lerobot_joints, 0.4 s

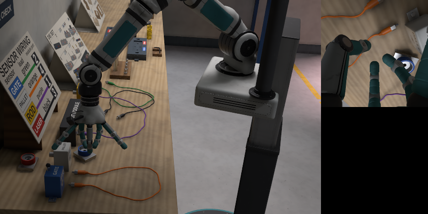R joints -43 44 94 17 39 96, 460 435 107, -8 18 -98, 39 -90 -19, 30, tips 0 -23 146, 113 -36 129, 13 18 146, -14 19 147, -113 -37 129. Torso joints 790. Base. Camera -67 1551 902, 23 -86 -46, -96 -29 7
{"j1.pos": -42.9, "j2.pos": 44.2, "j3.pos": 94.4, "j4.pos": 17.0, "j5.pos": 39.0, "j6.pos": 96.2, "grip.pos": 19, "thumb_x.pos": 0.0, "thumb_y.pos": -22.8, "thumb_z.pos": 146.5, "index_x.pos": 112.8, "index_y.pos": -36.4, "index_z.pos": 129.2, "middle_x.pos": 13.2, "middle_y.pos": 18.5, "middle_z.pos": 146.4, "ring_x.pos": -13.6, "ring_y.pos": 18.8, "ring_z.pos": 146.6, "little_x.pos": -113.0, "little_y.pos": -36.9, "little_z.pos": 129.0, "t1.pos": 789.6, "forward.pos": 0.0, "left.pos": 0.0, "turn_left.pos": 0.0}

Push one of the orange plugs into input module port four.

{"j1.pos": -43.7, "j2.pos": 45.7, "j3.pos": 94.7, "j4.pos": 19.4, "j5.pos": 35.7, "j6.pos": 99.2, "grip.pos": 19, "thumb_x.pos": 0.0, "thumb_y.pos": -23.0, "thumb_z.pos": 146.5, "index_x.pos": 112.5, "index_y.pos": -36.4, "index_z.pos": 129.5, "middle_x.pos": 13.0, "middle_y.pos": 18.4, "middle_z.pos": 146.3, "ring_x.pos": -13.9, "ring_y.pos": 19.3, "ring_z.pos": 146.5, "little_x.pos": -112.8, "little_y.pos": -37.0, "little_z.pos": 129.0, "t1.pos": 789.6, "forward.pos": 0.3, "left.pos": 0.1, "turn_left.pos": 0.0}
